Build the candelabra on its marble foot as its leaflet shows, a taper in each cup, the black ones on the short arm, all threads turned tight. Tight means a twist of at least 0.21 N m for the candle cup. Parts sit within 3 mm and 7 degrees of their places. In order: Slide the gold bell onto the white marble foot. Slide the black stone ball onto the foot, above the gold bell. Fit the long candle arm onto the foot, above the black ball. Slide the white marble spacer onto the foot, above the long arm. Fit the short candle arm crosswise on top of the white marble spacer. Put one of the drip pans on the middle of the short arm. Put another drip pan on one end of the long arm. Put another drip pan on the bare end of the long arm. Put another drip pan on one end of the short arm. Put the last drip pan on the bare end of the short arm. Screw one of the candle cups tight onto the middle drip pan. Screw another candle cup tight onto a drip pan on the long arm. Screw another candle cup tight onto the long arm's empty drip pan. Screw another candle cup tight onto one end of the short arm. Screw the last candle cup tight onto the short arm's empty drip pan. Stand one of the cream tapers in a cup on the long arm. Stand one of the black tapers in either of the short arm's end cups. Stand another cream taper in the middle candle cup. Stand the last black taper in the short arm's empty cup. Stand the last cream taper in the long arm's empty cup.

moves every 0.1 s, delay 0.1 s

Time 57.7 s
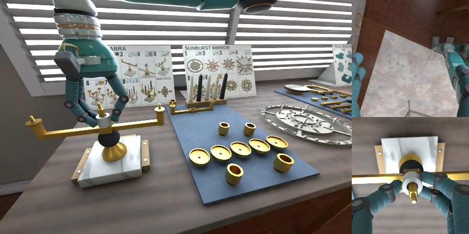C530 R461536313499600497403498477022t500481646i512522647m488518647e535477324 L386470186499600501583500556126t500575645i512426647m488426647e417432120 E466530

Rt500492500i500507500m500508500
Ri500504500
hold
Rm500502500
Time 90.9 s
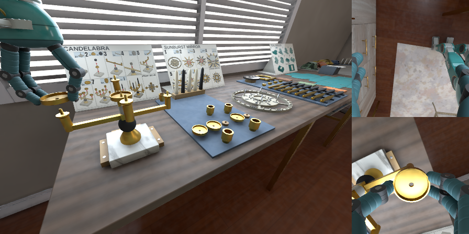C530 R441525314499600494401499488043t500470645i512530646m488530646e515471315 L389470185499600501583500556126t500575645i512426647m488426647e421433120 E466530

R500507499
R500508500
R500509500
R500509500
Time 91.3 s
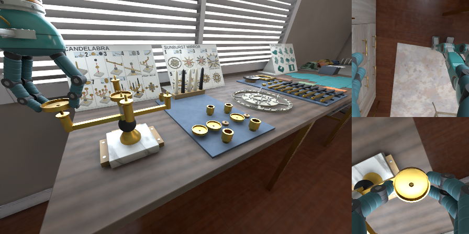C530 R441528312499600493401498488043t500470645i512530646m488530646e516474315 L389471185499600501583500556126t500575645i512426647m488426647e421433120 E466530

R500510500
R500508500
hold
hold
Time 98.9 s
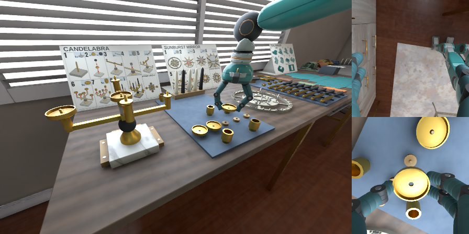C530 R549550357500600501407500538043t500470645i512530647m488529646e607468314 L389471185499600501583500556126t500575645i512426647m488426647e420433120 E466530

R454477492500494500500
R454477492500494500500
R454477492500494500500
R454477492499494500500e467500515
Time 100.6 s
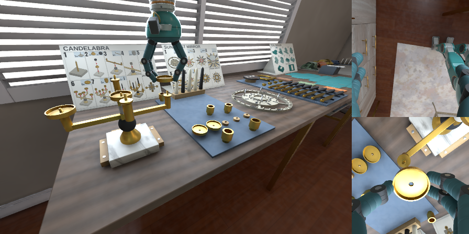C530 R495523348500600500401500514043t500470645i512530647m488529646e566470328 L389470185499600501583500556126t500575645i512426647m488426647e421432120 E466530

R505505487
R504504489
R503505492
R502505495
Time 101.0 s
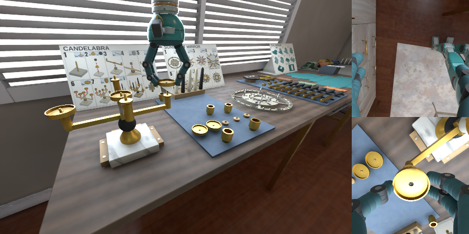C530 R496524343499600501401499513043t500470645i512530647m488529646e569470328 L389470185499600501583500556126t500575645i512426647m488426647e421433120 E466530

R501506497
R500508499
R499509500
R500509500
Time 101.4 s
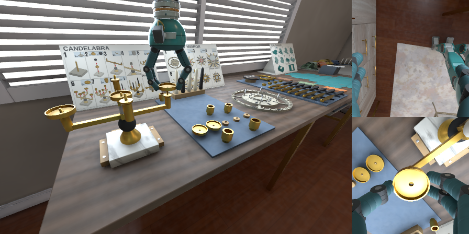C530 R497527341499600501401499513043t500470645i512530647m488529646e570472328 L389470185499600501583500556126t500575645i512426647m488426647e421433120 E466530

R500509500
R500510500
hold
R500502500
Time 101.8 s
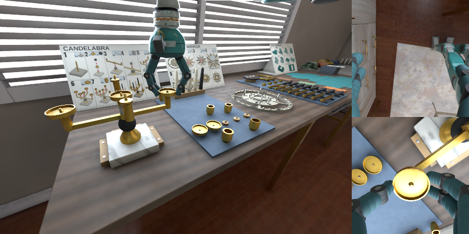C530 R497531341499600500401499513043t500470645i512530647m488529646e570474328 L389470185499600501583500556126t500575645i512426647m488426647e421432120 E466530

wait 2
Rt500511497i500491498m500492498
Rt500499500i500499500m500499500
Rt500499500i500501500m500501500
Rt500498500i500503500m500503500
Rt500497500i500504500m500504500
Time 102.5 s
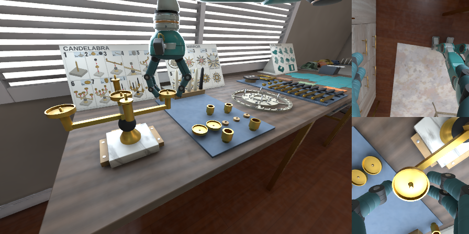C530 R497532341499600500401499513046t500467645i512531647m488531647e570474328 L389470185499600501583500556126t500575645i512426647m488426647e421432120 E466530

Rt500493500i500508500m500508500
Ri500506500
hold
Rm500502500
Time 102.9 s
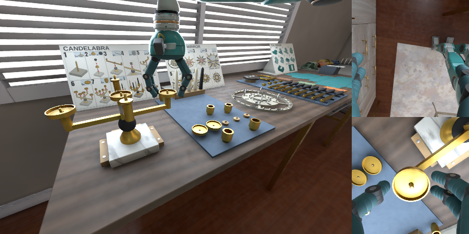C530 R497532341499600500401499513059t500461645i512538647m488538647e570474328 L389470185499600501583500556126t500575645i512426647m488426647e421432120 E466530

hold
R500499500
R500498500
R500493500e501493500
R500486500500501501500
R509483501500504501500
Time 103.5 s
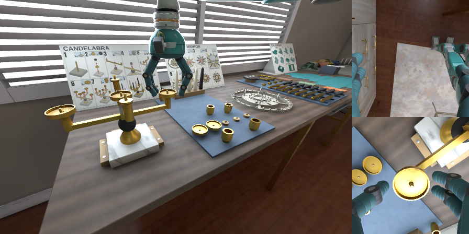C530 R497531341499600500401499513061t500460645i512539647m488539647e570473328 L389470185499600501583500556126t500575645i512426647m488426647e421432120 E466530

R526486502500508500500
R541490504500512499500
R551495505499514499500
R552505505499515500500
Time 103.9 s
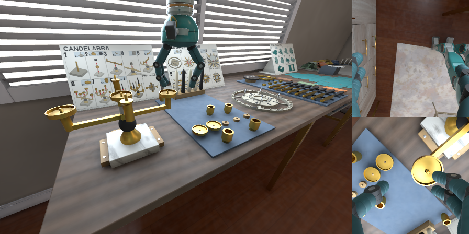C530 R507525342499600501403499524061t500460645i512539647m488539647e580468326 L389471185499600501583500556126t500575645i512426647m488426647e421433120 E466530

R550516505500517500500
R542530504500517499500
R531542503499516500500
R521549502499515500500e512510494
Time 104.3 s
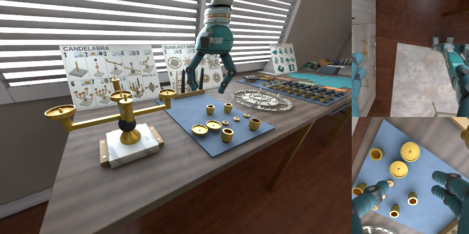C530 R528531344499600501411499546061t500460645i512539647m488539647e598466319 L389470185499600501583500556126t500575645i512426647m488426647e421433120 E466530

R515549502500513500500
R511542501500511500500
R507529500500508500500
R504516500
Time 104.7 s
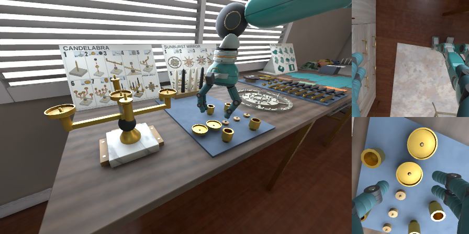C530 R535551345500600500423500563061t500460645i512539647m488539647e601471317 L389470185499600501583500556126t500575645i512426647m488426647e421432120 E466530

R501507500500501500500
hold
hold
hold
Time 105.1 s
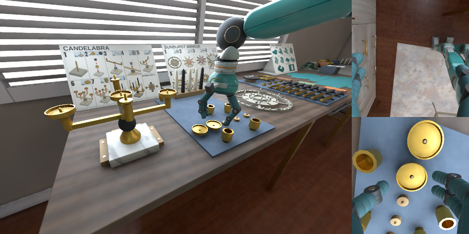C530 R536556345500600500425500566061t500460645i512539647m488539647e601473317 L389470185499600501583500556126t500575645i512426647m488426647e421432120 E466530

R500506500
R500513500
R500516500500500499500
R500514500
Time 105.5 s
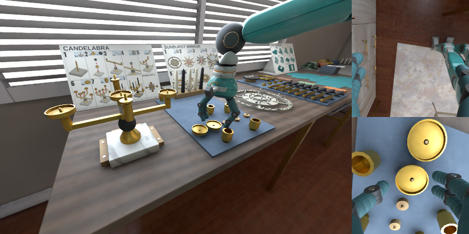C530 R536559345500600500425500566061t500460645i512539647m488539647e601475317 L389470185499600501583500556126t500575645i512426647m488426647e421432120 E466530

R500509500
hold
hold
hold
Rt500508500i500492500m500492500
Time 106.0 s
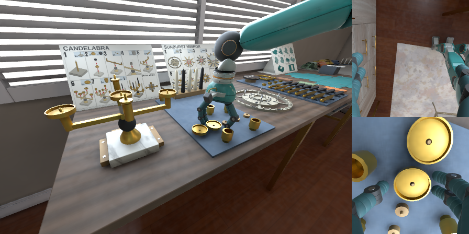C530 R536562345500600500425500566061t500460645i512539647m488539647e600477318 L389470185499600501583500556126t500575645i512426647m488426647e421432120 E466530

Rt500512500i500488500m500488500
Rt500512500i500488500m500488500
Rt500501500i500499500m500499500
Rt500505498i500495498m500496498
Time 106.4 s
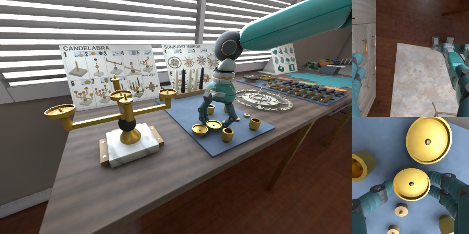C530 R536562345500600500425500566045t500469646i512532647m488532647e600477317 L389470185499600501583500556126t500575645i512426647m488426647e421432120 E466530

Rt500514496i500489497m500489497
Rt500519494i500484496m500484496
Ri500484496
R500496500t500520494i500481495m500481496
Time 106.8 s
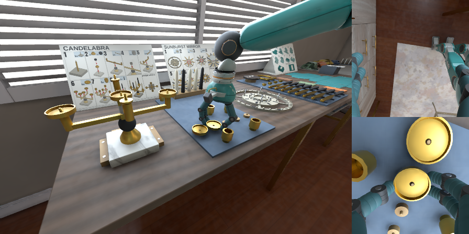C530 R536562345500600500425500566043t500471645i512531647m488531646e600477317 L389470185499600501583500556126t500575645i512426647m488426647e421432120 E466530

R500491500
R498482496500497500500
R492473490500491501500m500482496
R485466484500487500500
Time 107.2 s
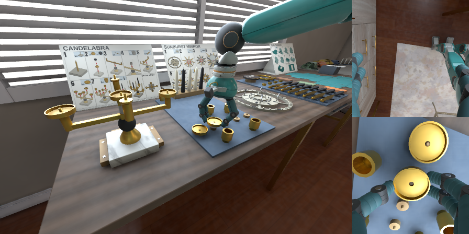C530 R536557344500600500423500563043t500470645i512530646m488530646e600475317 L389470185499600501583500556126t500575645i512426647m488426647e421432120 E466530

R480463478500485500500
R477463474500484500500
R477463473500484500500e489487506
R476463473500483500500
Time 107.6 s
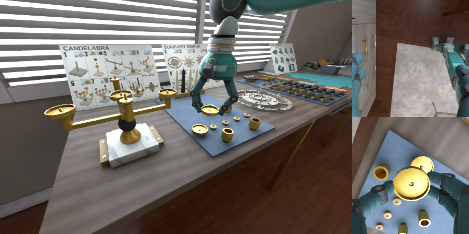C530 R527541334500600501410500544043t500470645i512530646m488530647e599470318 L389470185499600501583500556126t500575645i512426647m488426647e421432120 E466530

R476463473499483500500
R473465474499483500500
R469467477500483500500
R465471479500482499500
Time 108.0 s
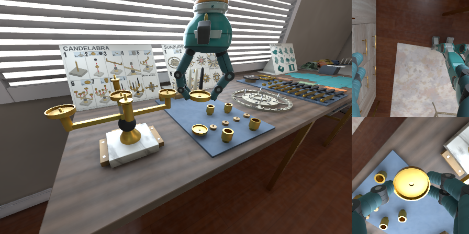C530 R515525323499600501402499519042t500470645i512530646m488530647e592466322 L389470185499600501583500556126t500575645i512426647m488426647e421432120 E466530

R462475482499482499500
R459480486499483500500
R455484489500482500500
R453489492500483500500
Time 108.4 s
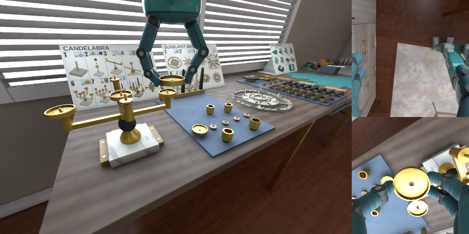C530 R498515315500600500400500493042t500470645i512530646m488530647e574466327 L389470185499600501583500556126t500575645i512426647m488426647e421432120 E466530

R453494495500484501500e453499501
R461497498500487501500
R474499500500491501500
R486500500500495500500
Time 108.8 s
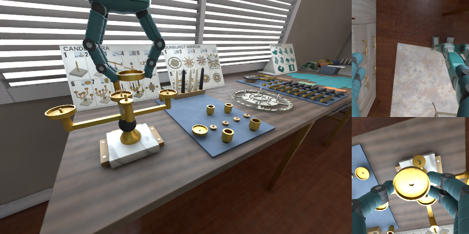C530 R480513313500600500404500471042t500470645i512530646m488530647e553466328 L389471185499600501583500556126t500575645i512426647m488426647e421433120 E466530

R495500500
hold
hold
R502502495500500501500
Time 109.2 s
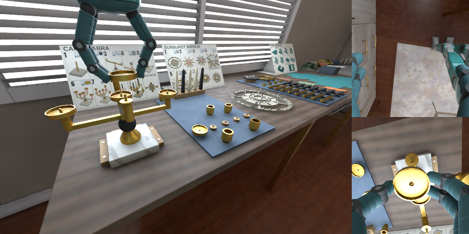C530 R478513314500600500405500468042t500470645i512530646m488530647e549466328 L389471185499600501583500556126t500575645i512426647m488426647e421433120 E466530

R503504489
R503505488
R503505489499500500500
R502505492
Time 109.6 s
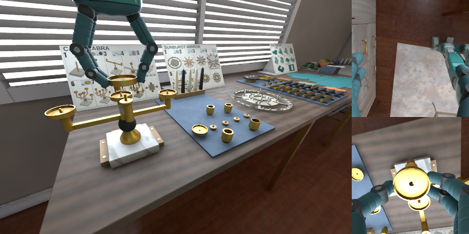C530 R479514309499600500405499468042t500470645i512530646m488530647e550467328 L389470185499600501583500556126t500575645i512426647m488426647e421433120 E466530

R501505495
R500506497499500500500
R500508499
R500509500
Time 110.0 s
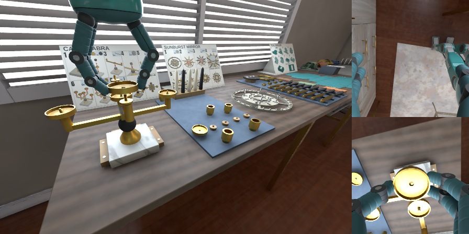C530 R479517307499600498405499468042t500470645i512530646m488530647e550469328 L389470185499600501583500556126t500575645i512426647m488426647e421433120 E466530

R500509500
R500509500
R500509500
R500506500
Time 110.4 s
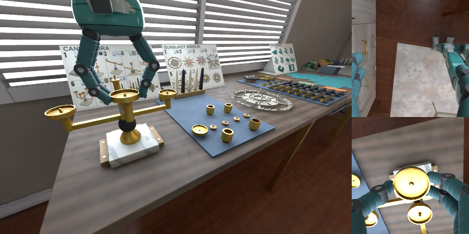C530 R479521307499600498405499468042t500470645i512530646m488530647e551471328 L389470185499600501583500556126t500575645i512426647m488426647e421433120 E466530

hold
hold
Rt500516496i500487498m500487497
Rt500505499i500496499m500495499
Rt500499500i500501500m500501500
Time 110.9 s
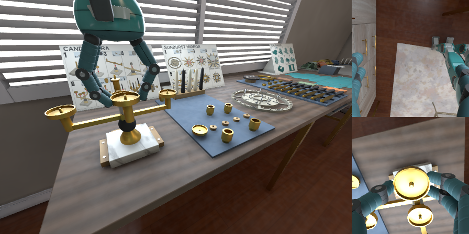C530 R479522307499600498405499468043t500470645i512530646m488530647e551472328 L389470185499600501583500556126t500575645i512426647m488426647e421433120 E466530

Rt500498500i500502500m500502500
Rt500497500i500503500m500503500
Rt500497500i500504500m500504500
Rt500493500i500507500m500507500
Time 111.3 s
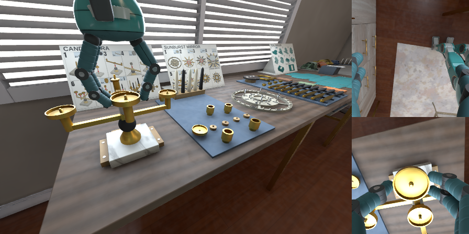C530 R479522307499600498405499468048t500467645i512533647m488532647e551472328 L389470185499600501583500556126t500575645i512426647m488426647e421433120 E466530

Ri500505500m500505500
hold
hold
hold
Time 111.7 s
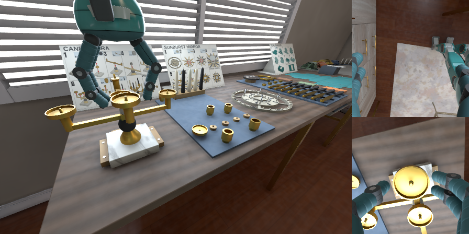C530 R479522307499600498405499468060t500461645i512538647m488538647e551472328 L389470185499600501583500556126t500575645i512426647m488426647e421433120 E466530

R500498500
R500496500
R500490500
R503485500500501500500
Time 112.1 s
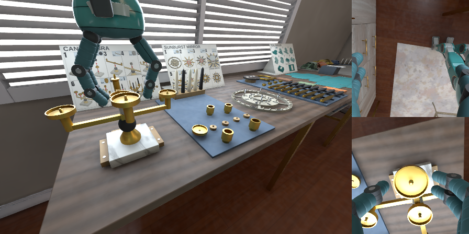C530 R479521307499600498405499468060t500461645i512538647m488538647e551471328 L389470185499600501583500556126t500575645i512426647m488426647e421433120 E466530

R516484502500504500500
R532488504501507500500
R545494505500509500500
R551500508500509500500
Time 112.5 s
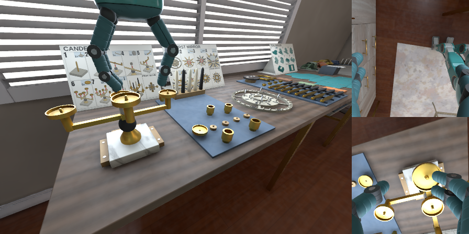C530 R489515309499600499403499475060t500461645i512538647m488538647e558468328 L389471185499600501583500556126t500575645i512426647m488426647e421433120 E466530

R551506514500509499500e557492493
R547512520500510499500e554492489
R539519528500510500500
R531524535500510500500
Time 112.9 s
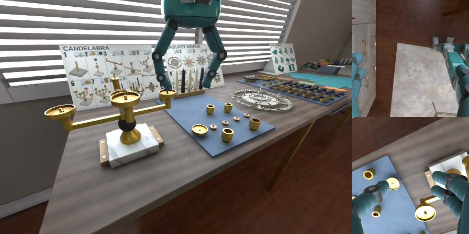C530 R510518315499600499401499490060t500461645i512538647m488538647e581465326 L389470185499600501583500556126t500575645i512426647m488426647e421432120 E466530

R524529538500510499500
R519533537500509499500
R515540533501510500500
R512545527501510500500
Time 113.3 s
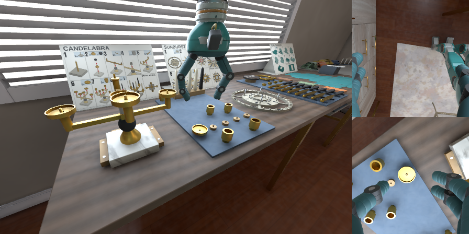C530 R520531332499600499400499504060t500461645i512538647m488538647e593467321 L389470185499600501583500556126t500575645i512426647m488426647e421432120 E466530

R508547517501509500500
R504546509501509500500
R501536503501507500500
R500523501500504500500
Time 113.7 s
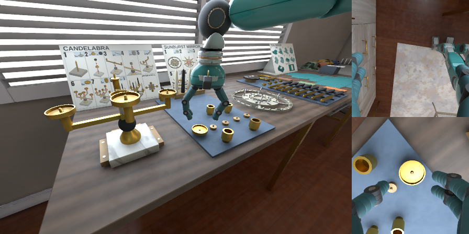C530 R523551338500600500402500518060t500461645i512538647m488538647e594476321 L389470185499600501583500556126t500575645i512426647m488426647e421432120 E466530

R500510500
hold
hold
R500500500
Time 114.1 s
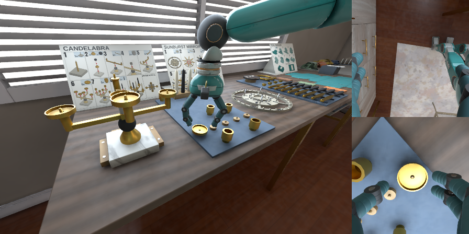C530 R523555338500600500402500520060t500461645i512538647m488538647e593479321 L389470185499600501583500556126t500575645i512426647m488426647e421432120 E466530

R500501500
R499507501
R499513501
R499516501e496505501
R500515500
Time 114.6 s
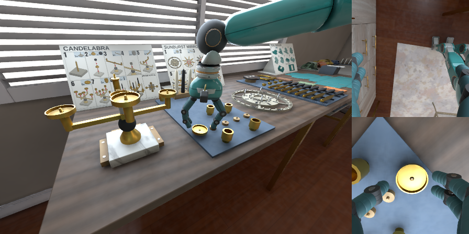C530 R523558338500600500402500520060t500461645i512538647m488538647e593480321 L389470185499600501583500556126t500575645i512426647m488426647e421432120 E466530

R500509500
hold
hold
hold
Rt500508500i500492500m500492500
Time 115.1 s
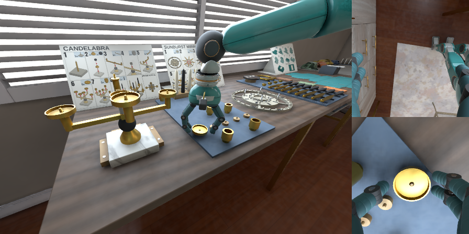C530 R523562339500600500402500520060t500461645i512538647m488538647e592482321 L389470185499600501583500556126t500575645i512426647m488426647e421432120 E466530

Rt500512500i500488500m500488500
Rt500512500i500488500m500488500
Rt500501500i500499500m500499500
Rt500507498i500494498m500494498
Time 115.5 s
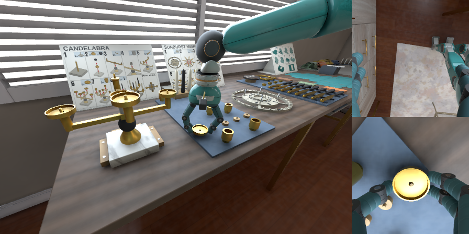C530 R523562339500600500402500520045t500468646i512531647m488531647e592482321 L389470185499600501583500556126t500575645i512426647m488426647e421432120 E466530

Rt500516495i500488496m500488496
Rt500521494i500484496m500484496
hold
R500496500t500521494i500483496m500482496
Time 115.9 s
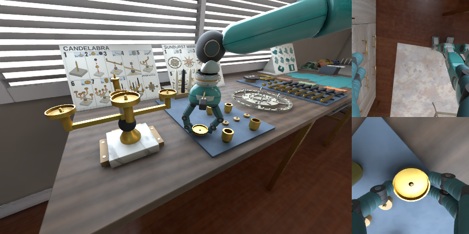C530 R523562339500600500402500520043t500470645i512530646m488530646e592482321 L389470185499600501583500556126t500575645i512426647m488426647e421432120 E466530

R500490500
R500478500
R500465500
R499455501
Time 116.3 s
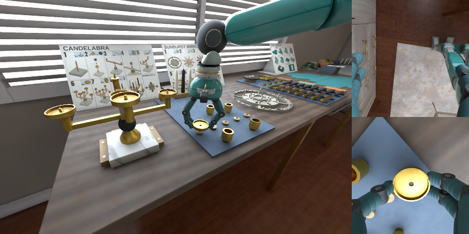C530 R523556339500600500402500520043t500470645i512530646m488530646e593479321 L389470185499600501583500556126t500575645i512426647m488426647e421432120 E466530

R498450500500500499500
R492449502
R482452505
R469460507500501500500
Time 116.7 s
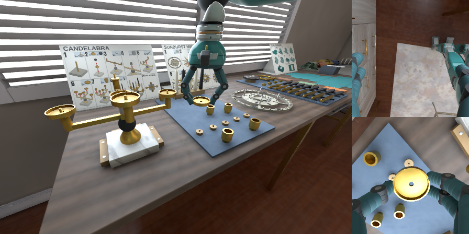C530 R520534339500600501402500520043t500470645i512530646m488530646e593470321 L389470185499600501583500556126t500575645i512426647m488426647e421432120 E466530

R458471509
R452480511e451499513
R448485512
R447488512
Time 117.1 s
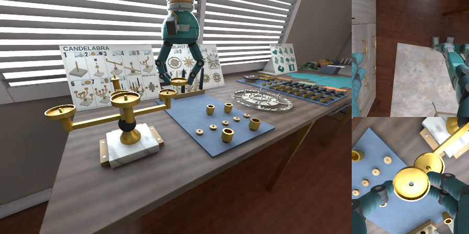C530 R502522343500600500402500521043t500470645i512530646m488530646e577469326 L389470185499600501583500556126t500575645i512426647m488426647e421433120 E466530

R448491511
R448488512501501500500
R448488512
R449489511
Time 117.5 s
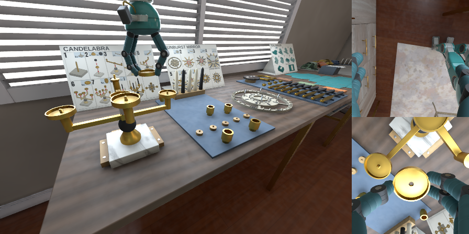C530 R479518349501600500402501522043t500470645i512530646m488530646e553469328 L389471185499600501583500556126t500575645i512426647m488426647e420433120 E466530

R451489511
R459490510
R473494507
R485497504
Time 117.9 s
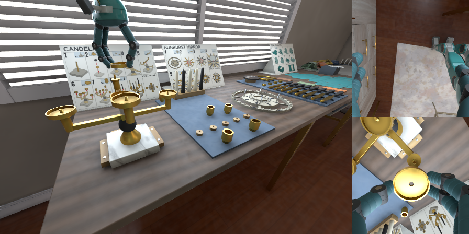C530 R460513353501600500402501522043t500470645i512530646m488530646e528465322 L389471185499600501583500556126t500575645i512426647m488426647e421433120 E466530

hold
hold
hold
hold
